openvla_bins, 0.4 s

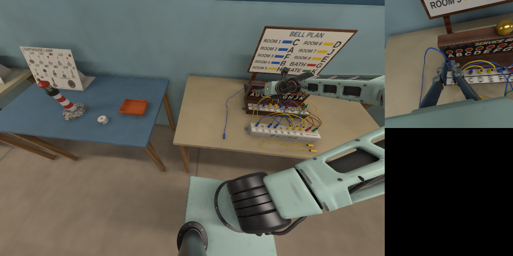R 409 -214 773, -3 -15 99, 100 -3 2, 13. Base. Camera 687, 0 -55 -84

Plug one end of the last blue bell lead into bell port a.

128 139 144 137 135 141 0 128 128 128
